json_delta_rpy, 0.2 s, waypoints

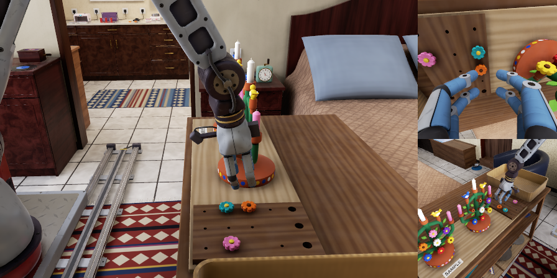R 748 205 121, 22 16 -96, 6 98 18, 32, tips 19 -24 147, 18 24 147, -18 24 147, -18 -23 147. Base. Camera 652 -433 512, 3 90 -42, 100 -4 -1

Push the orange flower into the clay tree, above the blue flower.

{"arm": {"position": {"x": 9.2, "y": -4.4, "z": -22.4}, "rotation": {"roll": -5.1, "pitch": 7.8, "yaw": 2.2}, "thumb": {"thumb_x": 0.0, "thumb_y": -0.1, "thumb_z": 0.0}, "index": {"index_x": 0.0, "index_y": 0.5, "index_z": 0.2}, "middle": {"middle_x": 0.0, "middle_y": 0.1, "middle_z": -0.1}, "ring": {"ring_x": 0.0, "ring_y": -0.1, "ring_z": -0.1}}, "base": {"forward": 0.0, "left": 0.1, "turn_left": 0.0}}
